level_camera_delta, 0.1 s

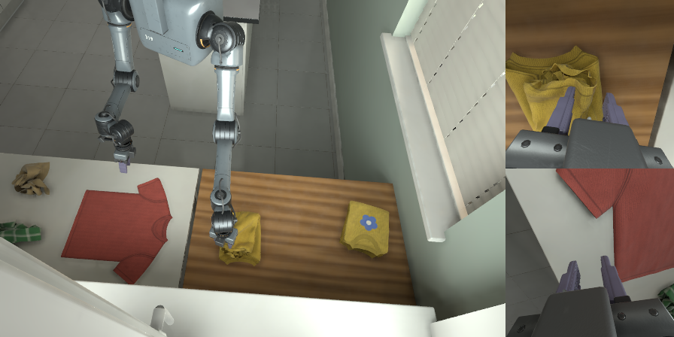R -489 1213 761, -17 97 -17, -3 -18 -98, 34. L -50 1248 445, 0 100 0, -95 0 32, 44. Base. Camera 2093, 4 84 53, 100 -5 0

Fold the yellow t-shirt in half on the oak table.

R500500500 L500514500500500500500 B500500500
